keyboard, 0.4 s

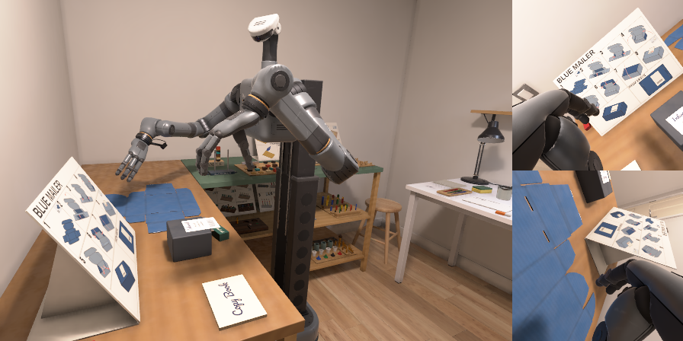R -497 311 1090, -57 81 -17, 35 5 -93, 96, tips 17 -13 122, 29 106 123, 6 107 125, -18 107 121. L -64 160 652, 0 100 0, 93 0 37, 96, tips 17 13 122, 29 -106 123, 6 -107 125, -18 -107 121. Base. Camera 452, 1 25 97, 100 -4 0

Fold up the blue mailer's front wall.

R> d37 f33 w61 i5 e5 l21
